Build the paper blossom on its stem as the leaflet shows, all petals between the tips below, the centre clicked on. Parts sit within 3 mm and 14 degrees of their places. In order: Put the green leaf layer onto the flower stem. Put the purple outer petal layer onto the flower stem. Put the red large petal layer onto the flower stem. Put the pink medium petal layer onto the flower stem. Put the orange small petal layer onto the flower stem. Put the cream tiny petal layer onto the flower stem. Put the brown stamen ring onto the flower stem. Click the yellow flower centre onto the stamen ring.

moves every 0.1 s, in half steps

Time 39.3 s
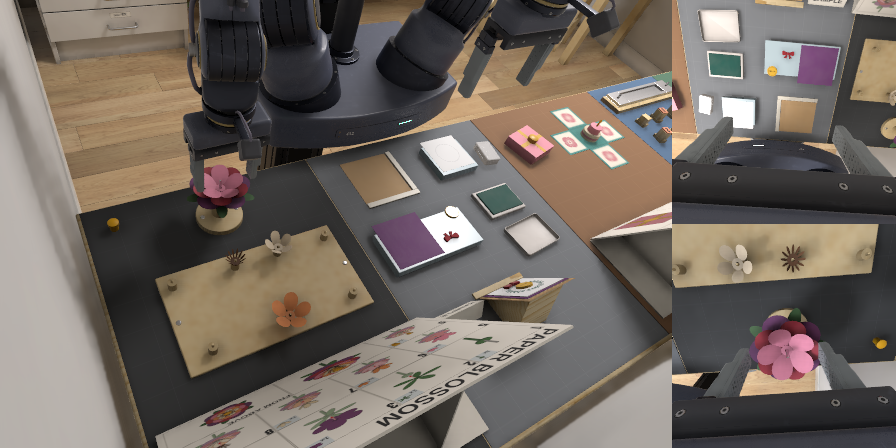C550 R484642379498600503414500449074e471527430 L577595402500600500413500451110e599525476

R549494429499480499497
R556498419499476499500
R560500414499472499497
R563502411499470499500e515532420
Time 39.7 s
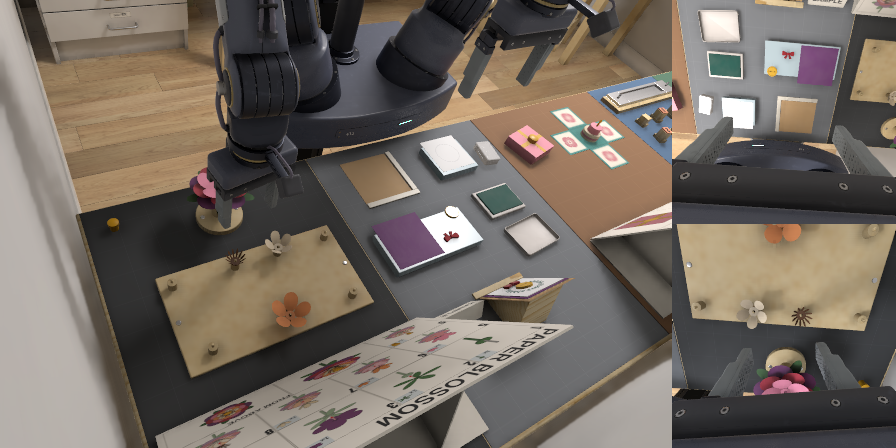C550 R495642362499600502424500435068e474531415 L577595402500600500413500451110e599525476

R561508413497470497497
R560514411497470497500
R557522420497474497500
R552530429497478500500
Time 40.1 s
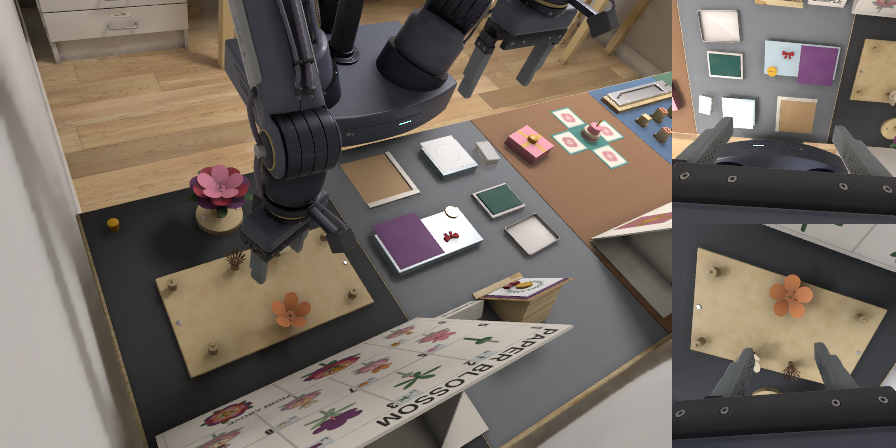C550 R507645344500600501439501421065e478539399 L577595402500600500413500451110e599525476

R539538447497482500500
R526544464497486500500
R512540481
R504530493499498499500
